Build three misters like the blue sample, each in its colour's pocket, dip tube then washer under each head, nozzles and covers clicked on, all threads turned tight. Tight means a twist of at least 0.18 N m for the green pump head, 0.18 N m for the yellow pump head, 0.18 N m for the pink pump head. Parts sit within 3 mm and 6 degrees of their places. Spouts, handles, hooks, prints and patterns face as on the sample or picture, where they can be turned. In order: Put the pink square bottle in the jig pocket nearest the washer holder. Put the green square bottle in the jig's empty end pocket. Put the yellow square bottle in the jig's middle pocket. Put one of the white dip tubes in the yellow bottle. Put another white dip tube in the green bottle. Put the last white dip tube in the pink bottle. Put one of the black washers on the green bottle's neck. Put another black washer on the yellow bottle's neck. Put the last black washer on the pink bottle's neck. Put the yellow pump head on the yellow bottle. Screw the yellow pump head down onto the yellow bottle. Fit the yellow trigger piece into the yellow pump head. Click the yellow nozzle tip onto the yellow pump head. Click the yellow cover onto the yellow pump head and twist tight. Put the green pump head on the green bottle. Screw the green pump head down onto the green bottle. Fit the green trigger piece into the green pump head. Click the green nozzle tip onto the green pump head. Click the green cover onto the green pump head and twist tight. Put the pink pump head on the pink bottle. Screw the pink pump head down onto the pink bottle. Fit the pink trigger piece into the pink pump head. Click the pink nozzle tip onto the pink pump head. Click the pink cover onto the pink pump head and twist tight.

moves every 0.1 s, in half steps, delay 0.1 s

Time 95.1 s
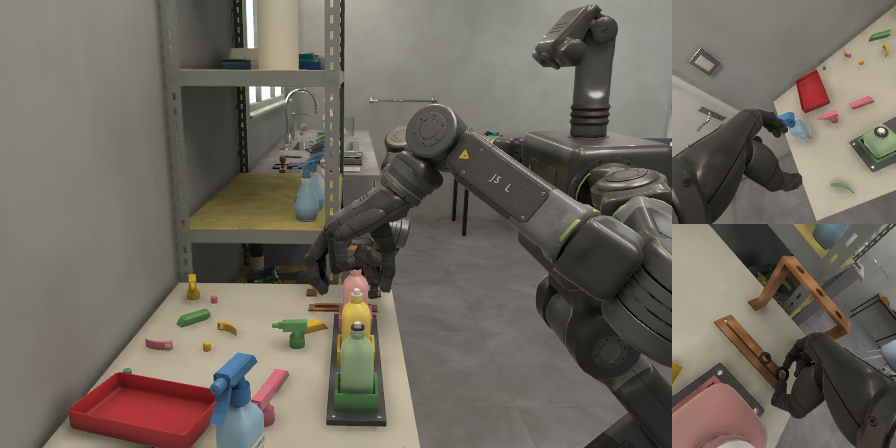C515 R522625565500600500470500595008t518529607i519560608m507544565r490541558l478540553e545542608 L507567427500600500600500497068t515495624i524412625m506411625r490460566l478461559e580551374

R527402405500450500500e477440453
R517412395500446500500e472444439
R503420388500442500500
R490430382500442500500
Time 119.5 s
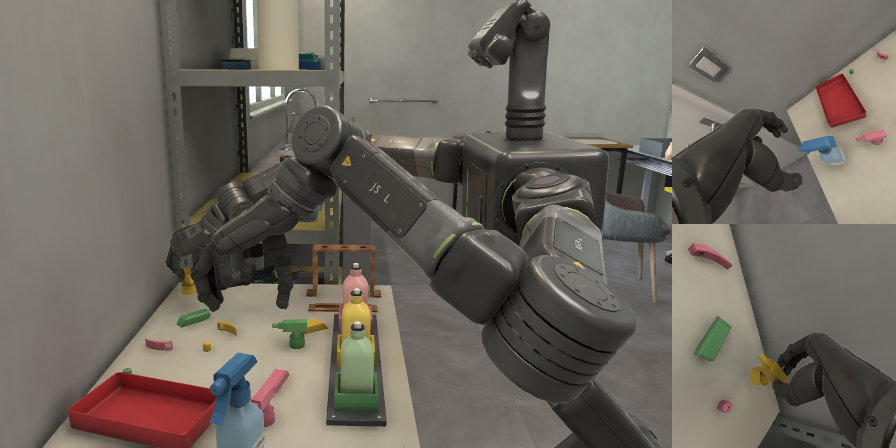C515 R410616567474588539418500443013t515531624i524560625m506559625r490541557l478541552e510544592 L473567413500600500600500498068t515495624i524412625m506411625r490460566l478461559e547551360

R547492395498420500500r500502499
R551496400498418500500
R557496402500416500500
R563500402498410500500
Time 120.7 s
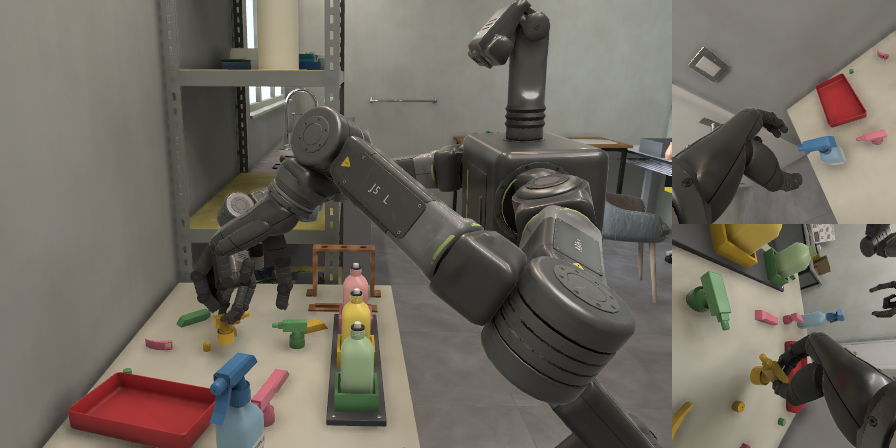C515 R449618506464588470564500423013t515531624i523560625m506559625r490543556l478542551e507563584 L473567413500600500600500498068t515495624i524412625m506411625r490460566l478461559e547551360

R524514483500486498500
R514506494t501516495m500493497
R506502498500498500500
R504500500
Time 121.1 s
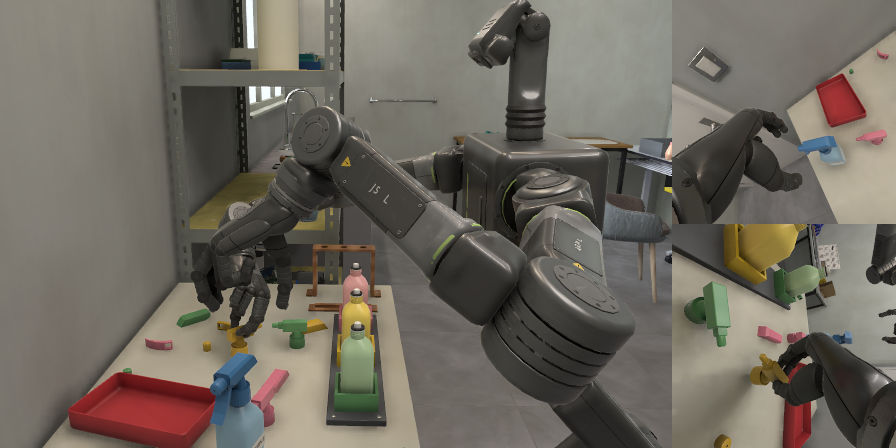C515 R454620502467588467571500429013t515531624i523560625m507559625r490543556l478542551e507565583 L473567413500600500600500497068t515495624i524412625m506411625r490460566l478461559e547551360

hold
hold
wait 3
R502496504
hold
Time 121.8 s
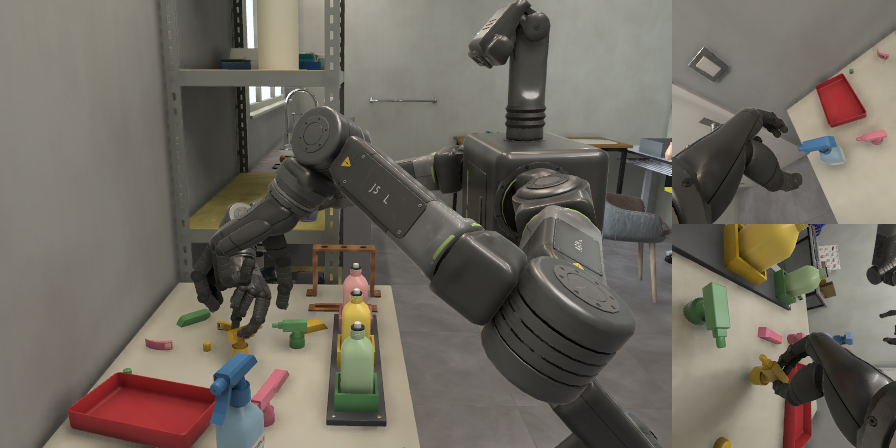C515 R454620502467588467571500429013t515531624i523560625m507559625r490543556l478542551e507565583 L473567413500600500600500498068t515495624i524412625m506411625r490460566l478461559e547551360

hold
hold
R502508502
R500520500500498500500
R500528500
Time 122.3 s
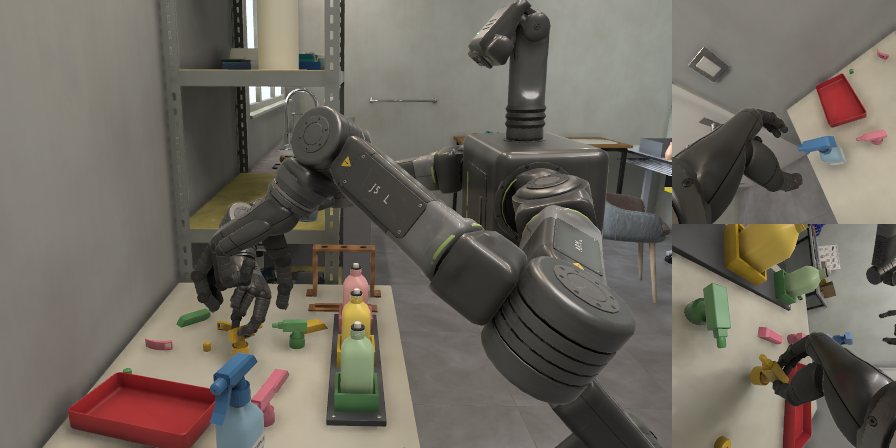C515 R454621502467588467571500429013t515531624i523560625m507559625r490543556l478542551e507566582 L473567413500600500600500498068t515495624i524412625m506411625r490460566l478461559e547551360

R500524500
R502514502
hold
hold
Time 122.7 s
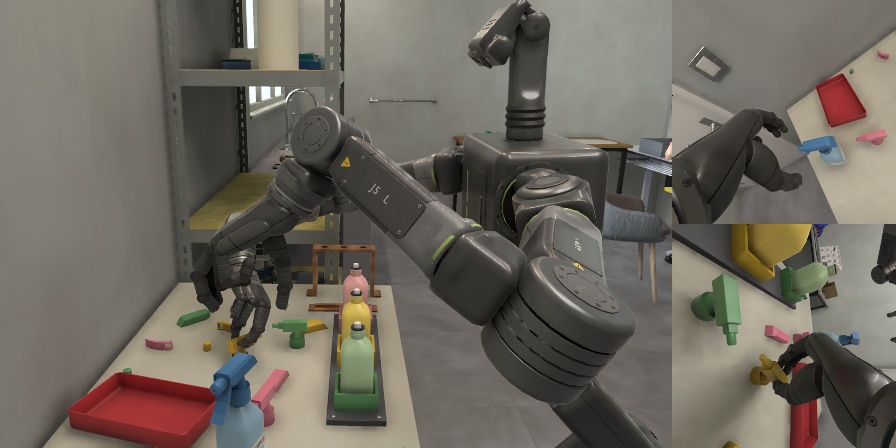C515 R454626502467589467571500430013t515531624i523560625m507559625r490543556l478542551e507568581 L473567413500600500600500498068t515495624i524412625m506411625r490460566l478461559e547551360

Rt501512496i499494498m499495498
R502498502t500504499i500498499m500498499
R502496502t500499500i500501500m500501500
R502492502t500499500i500501500
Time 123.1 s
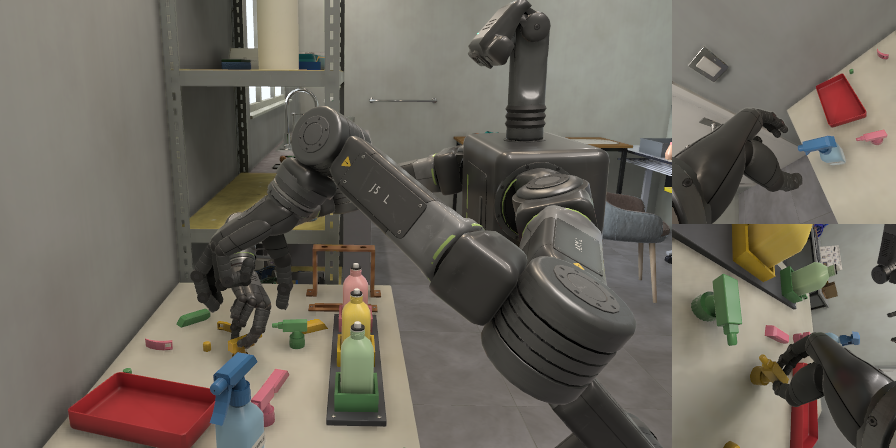C515 R454626502468589467571500430015t515530624i524560625m507560625r490543556l478542551e507568581 L473567413500600500600500498068t515495624i524412625m506411625r490460566l478461559e547551360

R502484504t500499500i500502500m500502500
R502472502t500498500i500503500m500502500e498482506
R502456502t500495500i500507500m500507500r500499501l500499501e496472508
R502444502500504500500t500489500i500512500m500512500r500499502l500498504e498468512
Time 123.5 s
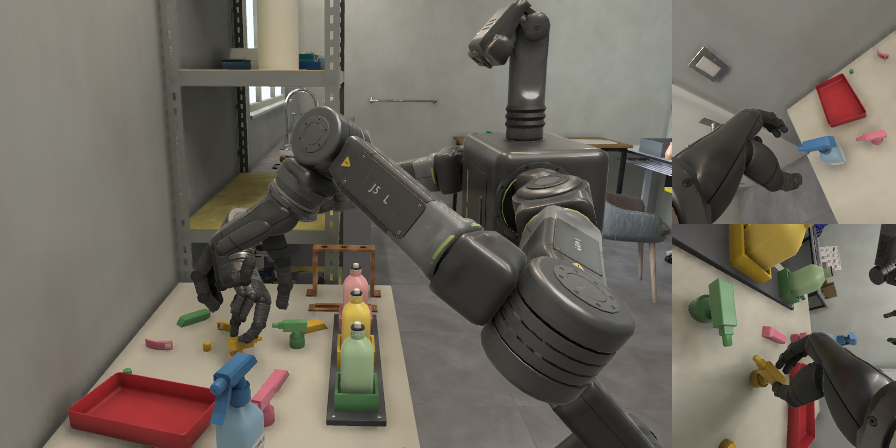C515 R454621502467589467571500430022t515527624i524564625m507564625r490543556l478541552e507565582 L473567413500600500600500498068t515495624i524412625m506411625r490460566l478461559e547551360

R502456500502526498500t500488500i500513500m500514500r500498506l500499503e507472524
R504476498504550494500t500493500r500499504l501498503e511474532
R504494498506568490500l501499504e511464534
R502496496506578490500r500498503e507444528
